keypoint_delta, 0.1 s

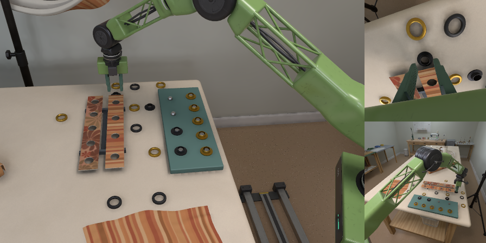R -239 756 1136, 0 100 0, 99 0 13, 38. Base. Camera 784, 2 62 78, 100 -4 0

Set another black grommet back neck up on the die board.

R500505500 B500500500
